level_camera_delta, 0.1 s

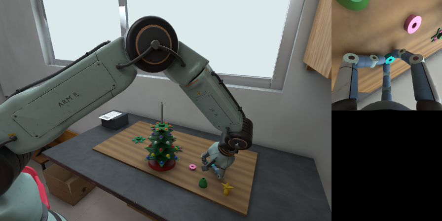R 190 461 581, -9 86 51, -14 -52 85, 21, tips 0 -12 132, 19 9 147, -19 10 148. Base. Camera 482, 0 36 93, 100 0 0

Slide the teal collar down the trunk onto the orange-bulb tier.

R500500500500500500485t500500500i491500497m507498498 B500500500
